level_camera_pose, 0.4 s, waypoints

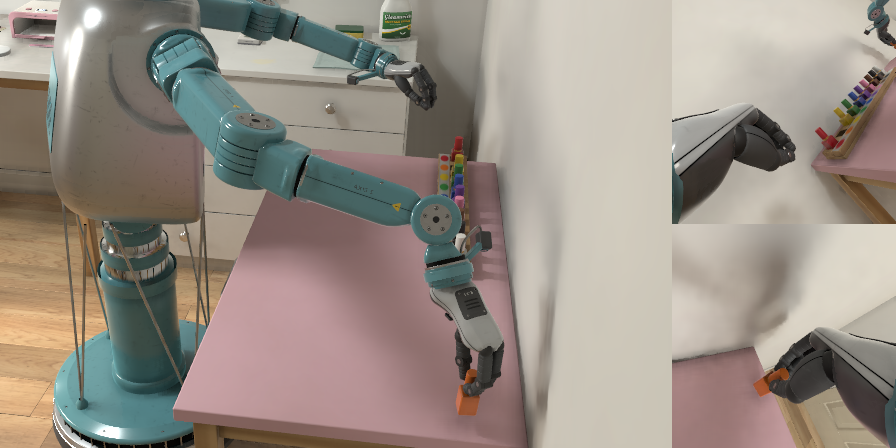R 205 718 819, 0 100 0, 41 0 -91, 10, tips 15 33 124, 21 60 125, 4 56 125. L 234 697 1762, 51 71 -49, -51 71 49, 0, tips 14 -43 124, 21 -53 125, 4 -49 125. Base. Camera 1560, 1 51 86, 100 -3 0
R551679455500600500541500409010t500500500i500500500m500500500 L558674691551571451449571549000t500500500i500500500m500500500 B500500500

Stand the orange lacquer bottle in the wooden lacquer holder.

R548676466500600500544500410000t500512497i500491497m500498499 Lt499498499i499502499m500501500
